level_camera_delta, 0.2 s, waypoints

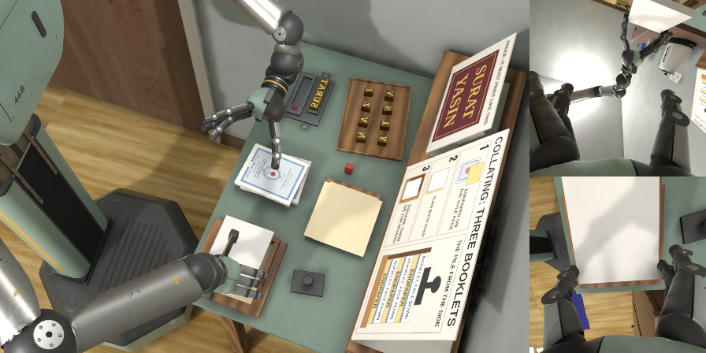R -130 1338 423, 11 95 30, 93 0 -37, 114, tips 0 -68 146, 23 78 145, 0 64 148, -23 82 144. L -86 1192 661, -41 12 -90, 90 22 -38, 126, tips 0 76 145, 23 -102 129, 0 -74 147, -23 -102 129. Base. Camera 1413, -3 90 44, 100 4 0

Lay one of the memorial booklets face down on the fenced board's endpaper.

R493516485501501501485t500528503i500500500m500457500r500500500 L500500499t500500500i500500500m500500500r500500500 B500500500
